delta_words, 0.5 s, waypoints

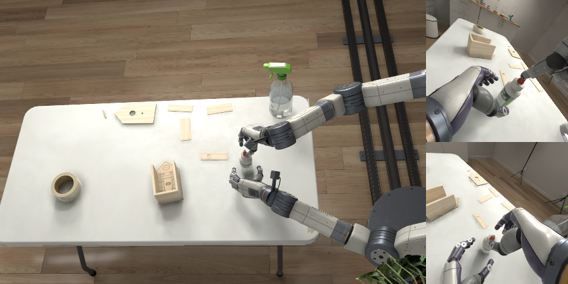R -45 1367 723, -30 94 -16, -46 0 89, 17, tips 15 24 124, 16 69 125, 6 43 74, -10 40 66, -21 39 60. L -45 1453 681, -8 50 86, 100 0 9, 74, tips 15 -3 125, 21 -91 126, 4 -91 125, -12 -92 122, -27 -94 108. Camera 2268, -10 87 48, 99 11 0

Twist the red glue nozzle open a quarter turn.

R right 1 down 24 near 1 open 1t500500500i500500500m500500500r500500500l500500500 L left 4 down 20 away 34 tipaway 0 close 13t500494500i500506500m500507500r500508500l500508501
